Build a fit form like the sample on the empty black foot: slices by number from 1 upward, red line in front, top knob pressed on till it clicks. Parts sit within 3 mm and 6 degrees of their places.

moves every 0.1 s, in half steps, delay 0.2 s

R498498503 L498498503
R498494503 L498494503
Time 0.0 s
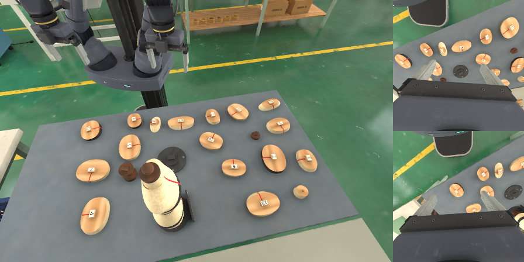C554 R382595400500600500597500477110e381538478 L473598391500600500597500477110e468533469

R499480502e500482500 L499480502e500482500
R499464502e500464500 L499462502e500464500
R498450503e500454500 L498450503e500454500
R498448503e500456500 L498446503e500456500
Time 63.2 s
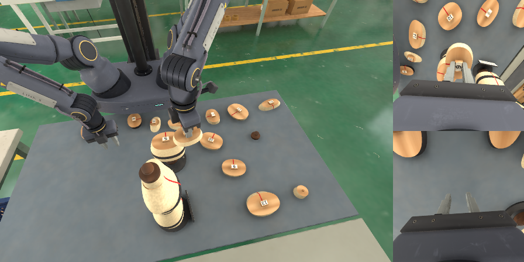C554 R407661348500600500594500533036e354545346 L486621336500600500538500408017e519522394

L444508504498516500500
L467506502498510502500
L485502503500504502500
hold
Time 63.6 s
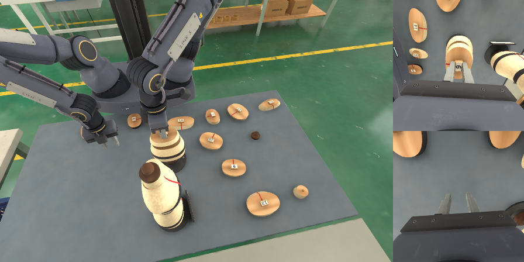C554 R407661348500600500594500533036e354545346 L468623336500600500521500402017e514524386

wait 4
L502500502
hold
hold
L502498502
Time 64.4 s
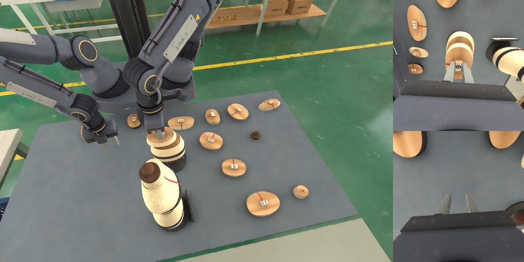C554 R407661348500600500594500533036e354545346 L466624337500600500519500402017e513524385

hold
L502498502
L508500501
L516502503
L517504505
L511506504
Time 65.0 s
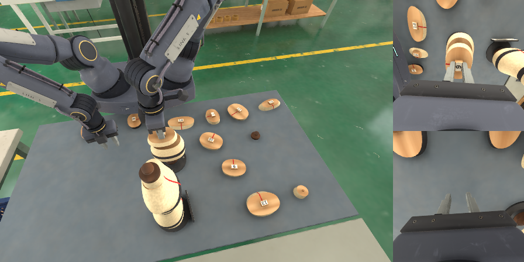C554 R407661348500600500594500533036e354545346 L468624336500600500519500402017e513524385

L506508503
L502510502
L500512502
L500512502
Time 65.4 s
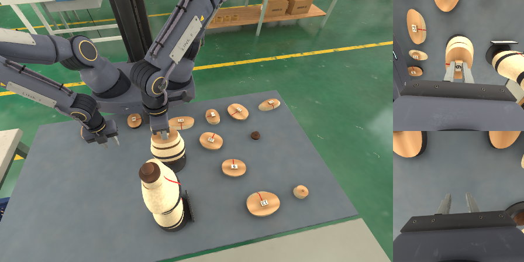C554 R407661348500600500594500533036e354545346 L470625337500600500519500402017e514524386

L500512502
L502508502
L502504502
hold
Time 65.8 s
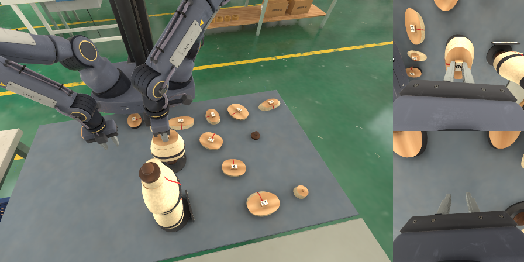C554 R407661348500600500594500533036e354545346 L470628337500600500519500402017e514525384

L500500502
hold
L500500502500500500517
hold
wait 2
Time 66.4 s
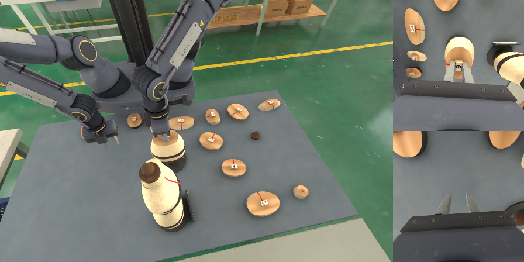C554 R407661348500600500594500533036e354545346 L470629337500600500519500402017e514525384

hold
hold
L500496502
L502484502
L503470505500496500500
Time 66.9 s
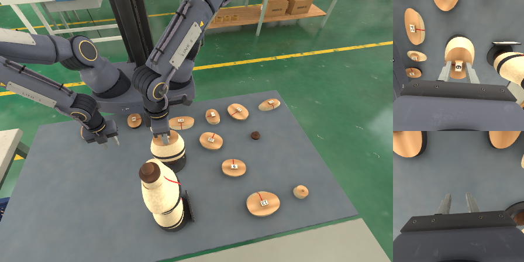C554 R407661348500600500594500533036e354545346 L470629337500600500519500402034e514526384

L516464511500480500500
L529464519498462500503
L548478529500442500500
L557492534500428500500
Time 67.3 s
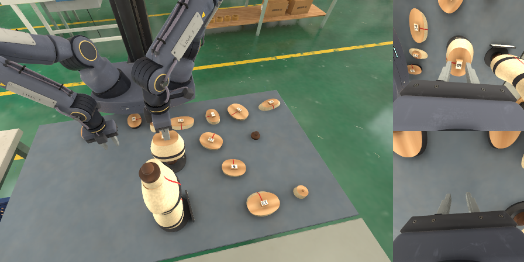C554 R407661348500600500594500533036e354545346 L472623338500600500529500404034e515523388

L563510535500422500500
L563520535500420500500
L561530535502420500500
L559536533500420500500
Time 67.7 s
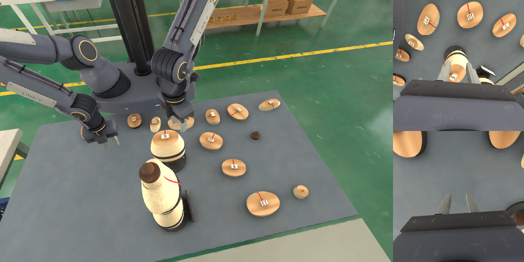C554 R407661348500600500594500533036e354545346 L484623345500600499572500431037e516519399

L554540528500422500500
L550542525500426500500
L543540522500436500500
L533532518500448500500
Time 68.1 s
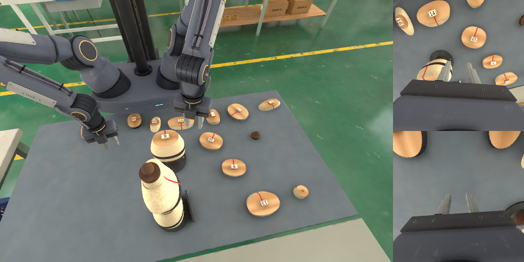C554 R407661348500600500594500533036e354545346 L496630351499600500598500482037e517518404

L522520512500464500500
L513512508500480498500
L507506505500490498500
hold
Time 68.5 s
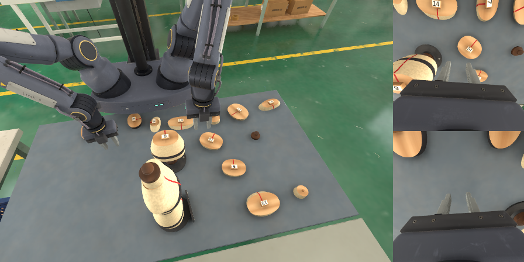C554 R407661348500600500594500533036e354545346 L502637354499600500599501515037e517518403

hold
hold
B497502500
B488507500
B474514500
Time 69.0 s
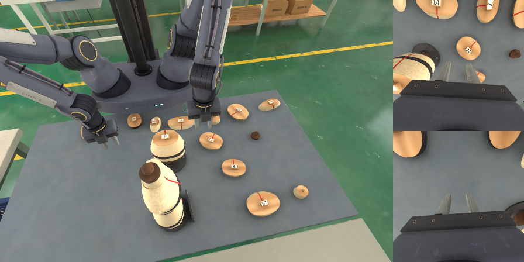C554 R407661348500600500594500533036e354545346 L503637354500600500598500518037e517518402

B462520500
B453525500
B449528500
B448528500
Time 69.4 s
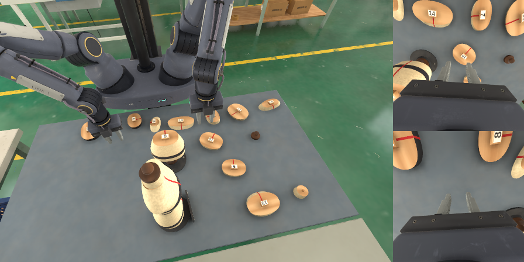C554 R409661355500600500594500533036e357545356 L505637361500600500598500518037e521518413

B453525500
B461521500
B472516500
B485508500
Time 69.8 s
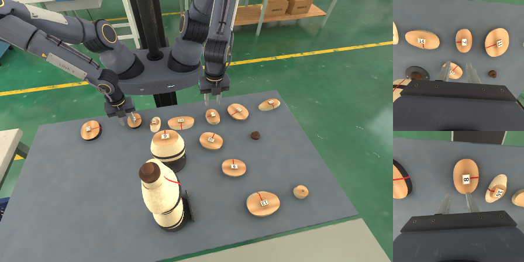C554 R417661379500600500594500533036e365545378 L513637385500600500598500518037e528518435

hold
hold
hold
hold
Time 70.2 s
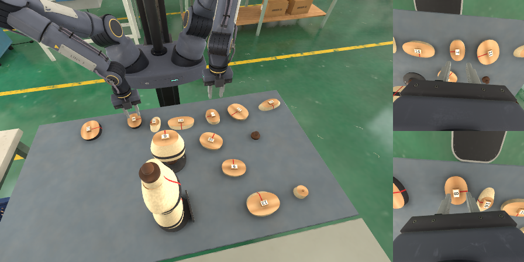C554 R421661389500600500594500533036e367545387 L516637396500600500598500518037e531518443

hold
hold
hold
L500514502500498500500
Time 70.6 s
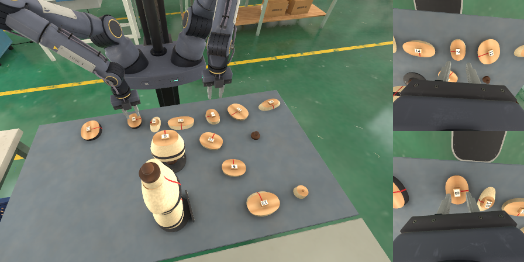C554 R421661389500600500594500533036e367545387 L516637395500600500598500518037e531518443

L500532502500494500500
L500558502500490500500
L500578502500488500500
L498582502500486500500
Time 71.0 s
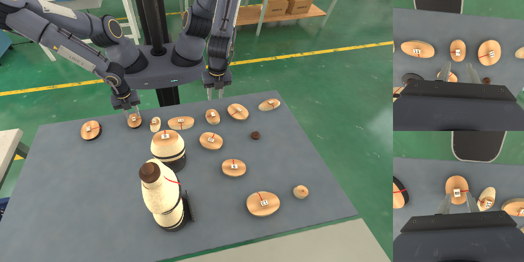C554 R421661389500600500594500533036e367545387 L516641395500600500598500520037e531519440

L498570502498488500500
L500548502498492500500
L500530502
L500514502500498500500
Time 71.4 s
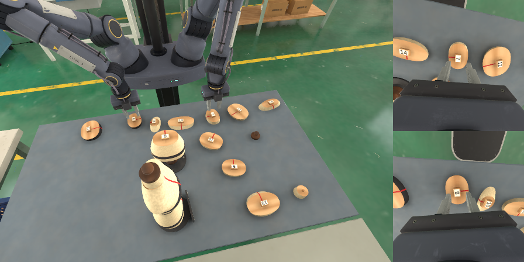C554 R421661389500600500594500533036e367545387 L516657395500600500596500528037e529527425

hold
hold
hold
L500506500
L498514500498498500500
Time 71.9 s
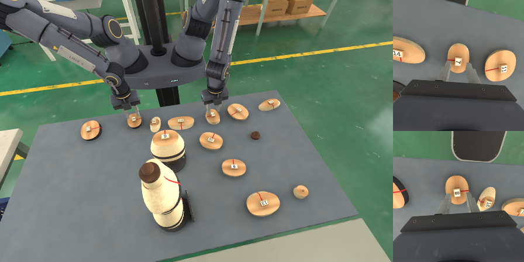C554 R421661389500600500594500533036e367545387 L516661395500600500595500530037e528529420

L498522502
L499526504500500500500
L502522502
L500516500500500500463
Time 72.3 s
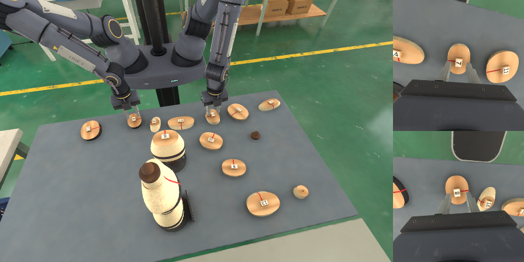C554 R421661389500600500594500533036e367545387 L515664395500600500595500531037e527531417

hold
hold
hold
hold
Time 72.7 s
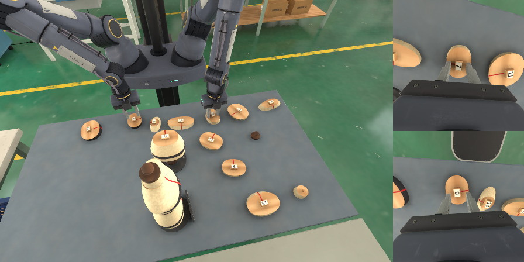C554 R421661389500600500594500533036e367545387 L516667395500600500595500531032e526533414

hold
L500496502
L500484502
L498464502500502500500
L491442494500512500500
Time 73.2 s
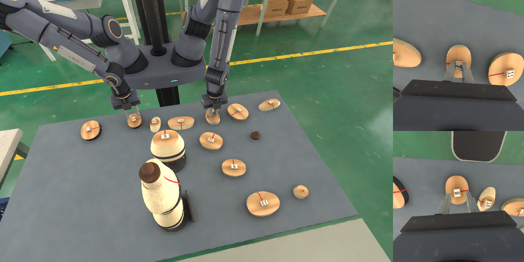C554 R421661389500600500594500533036e367545387 L516667395500600500595500531017e526533414

L481422482500522500500
L467408470500534500500
L458406462500544500500
L451408455500550500500
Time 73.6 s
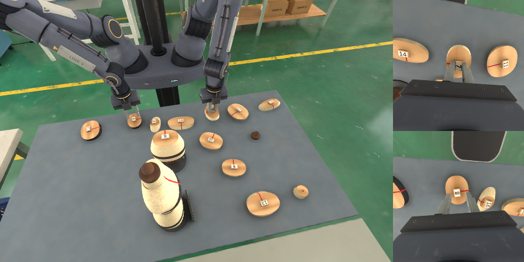C554 R421661389500600500594500533036e367545387 L514658394500600500597500525017e528527424

L450412451500552500500
L448416448500556502500
L449422446500556500500
L445430442500556500500
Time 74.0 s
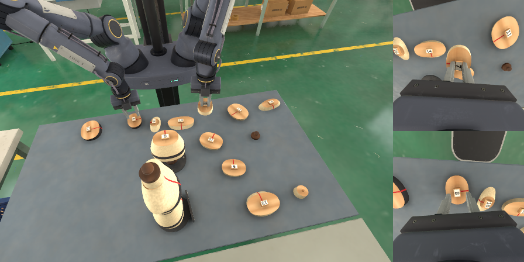C554 R421661389500600500594500533036e367545387 L504636384500600499599499488017e528522433

L442436437500558500500
L440450435500558500500
L438458428500560500500e484530438
L438474424500560500500
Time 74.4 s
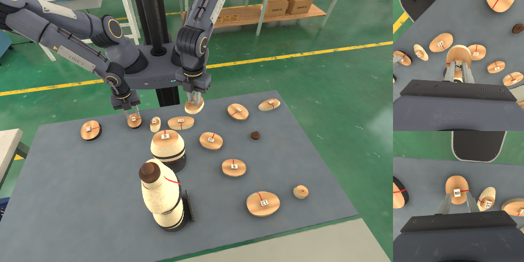C554 R421661389500600500594500533036e367545387 L493621371500600500586500449017e527522430

L439488420498558500500
L439502420498556500500
L441512421498554500500
L451516430498546502500
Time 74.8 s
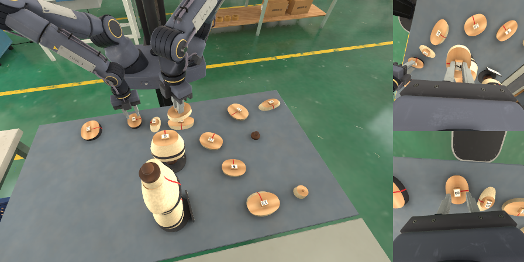C554 R421661389500600500594500533036e367545387 L480615355500600500556500417017e522530415

L461516444498536502500
L474510463498524500500
L483506479498514500500
L493502493
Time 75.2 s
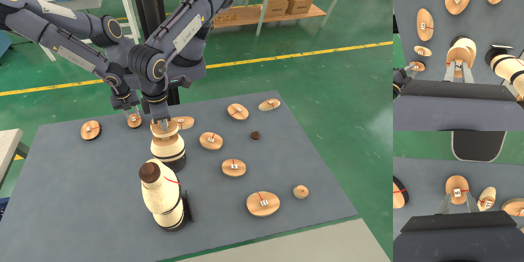C554 R420661389500600500594500533036e367545387 L469618340500600500526500403017e513541402

hold
L502500502500500500500
hold
R500500502
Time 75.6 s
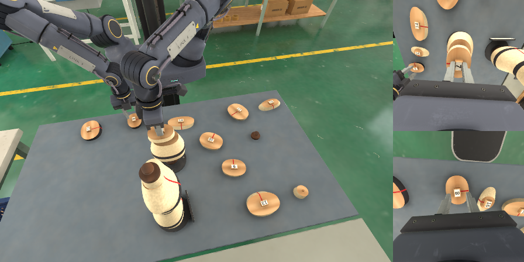C554 R420661389500600500594500533036e367545387 L467619337500600499519499402017e511543400

R498506502 L510500504
R495514503 L516502503
R498522502 L516502503
R500526502 L510504502
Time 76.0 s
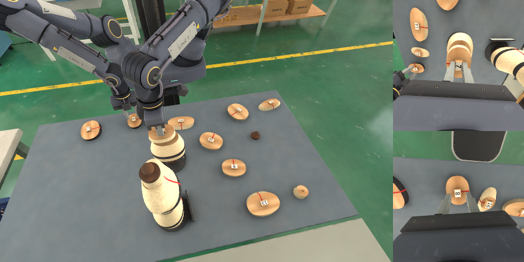C554 R420662389500600500594500533036e367545387 L468620337500600500519500402017e511543400

R500522502 L506506501
R500514502500498500464 L502510502
R502506502 L501512504
R502502500 L501512504
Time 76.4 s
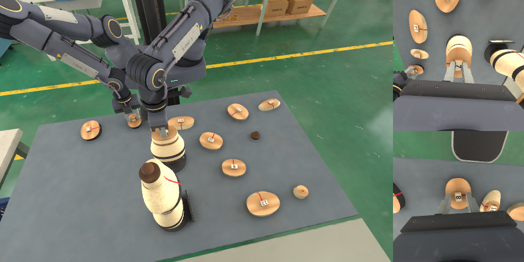C554 R420667389500600500594500533036e368549383 L470621337500600499519500402017e513543400

L502512502
L500510502
hold
hold
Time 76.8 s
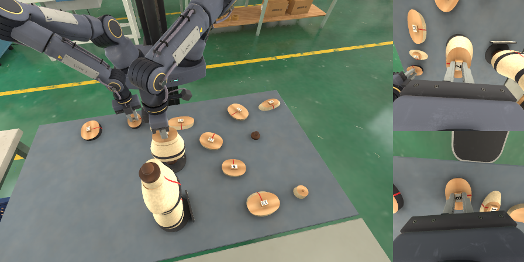C554 R420668389500600500594500534017e368550383 L470624337500600499519500402017e513544399

L502500502500500500517
hold
hold
hold
R500496502 L500496502
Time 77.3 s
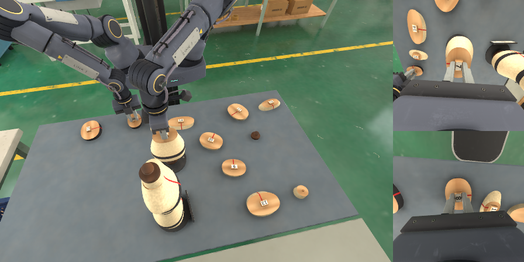C554 R420668389500600500594500534017e368550383 L470624337500600500519500402024e513544399

R500484502 L500484502
R502466502 L506470503500498500500
R511444496500492500500 L524462500500488500500
R522426488500482500500e493454539 L545464498500476500510
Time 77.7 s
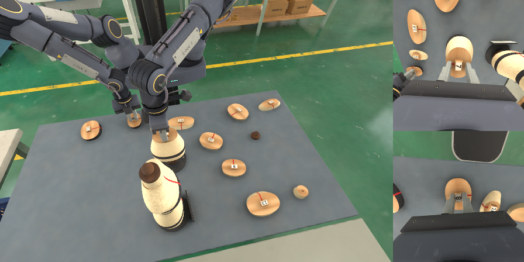C554 R420666389500600500594500534017e368549383 L470624337500600500519500402034e513544399

R536412478500472500500e493460537 L572478492500462500500
R546406471500464500500e496468532 L591498490500452500500
R553402467500456500500e502476521 L602518486500446500500
R555408465500454500500e509488508 L598534487500448500500
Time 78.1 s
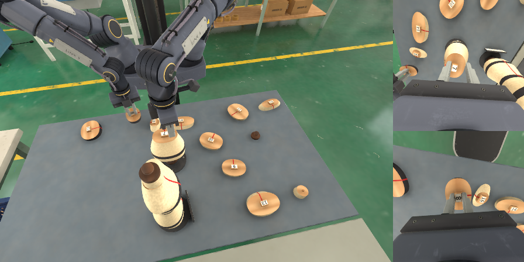C554 R424652386500600500590500544017e367540391 L478617336500600500535500406034e516541402

R556412461500452500500e515496497 L593548488500448500500
R558416457500452500500e521504485 L589558489500448500500
R561420452500450500500e527512474 L586566487498448500500
R562428448500450502500e536520466 L580572486498450500500
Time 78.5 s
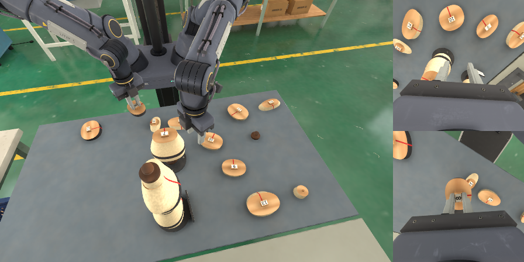C554 R435633378500600500571500571017e368536394 L498624333500600500567500426044e524543404

R563440442498450502500e544526459 L575576487500452500500
R566450436498448500500 L573580489500452500500
R568464427500448500500 L569580488500452500500
R566480422500450500500 L563576489500456500500
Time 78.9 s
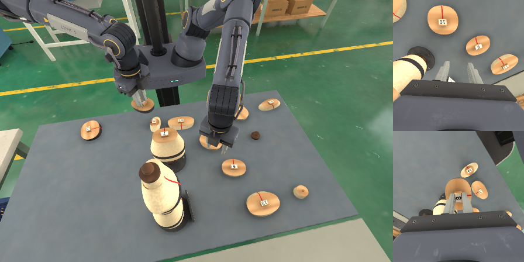C554 R448617367500600500541500591017e375539388 L516639330500600500590500456044e529550401

R565494422498452500500 L552566491498462500500
R560506423498456500500 L541552495498470500500
R551512432498464500500e567550467 L529534497498480500500
R540514444498472500500e555544475 L517520497500488500500
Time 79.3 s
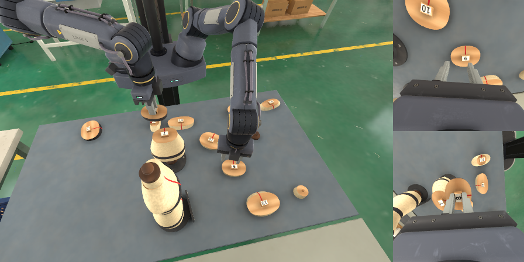C554 R462612351500600501504499600017e389547378 L529655327499600500599501487044e533561397

R525512464498482500500 L506508501
R514508478498488500500
hold
hold
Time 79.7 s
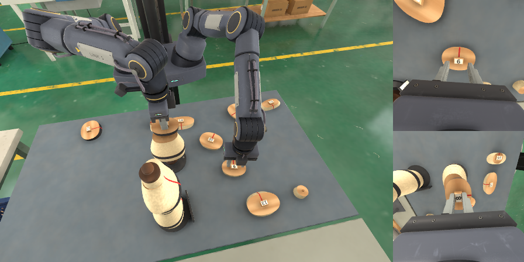C554 R471615339499600501483499599017e401556373 L534661326499600500600501497044e534565396

hold
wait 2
L498498502
R498498502
L498498502
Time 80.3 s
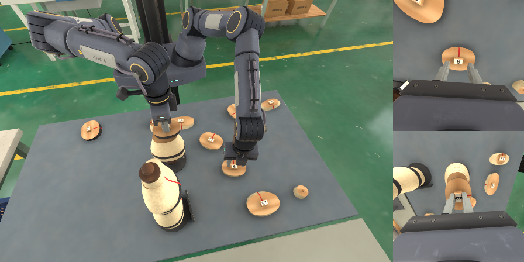C554 R472616338500600500481500598017e402556373 L534661326499600500600501497044e534565396

L498498502
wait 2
R492498501 L499506504
R486500500 L499514504500498500500
R484504497 L499524504
R490506498 L497526504
